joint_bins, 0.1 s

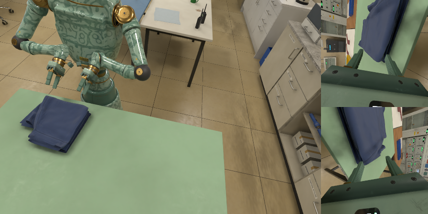R joints 32 33 -82 132 10 -112 25, 379 -86 927, 85 6 -53, 53 2 85, 64. L joints 54 36 -106 135 18 -114 46, 367 90 929, 84 -14 -53, -53 2 -85, 64. Torso joints 374. Base. Camera 1090 595 1756, -67 -4 -74, -22 97 14

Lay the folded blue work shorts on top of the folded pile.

128 126 140 136 149 115 124 162 128 128 142 134 150 118 125 162 128 128 128 128
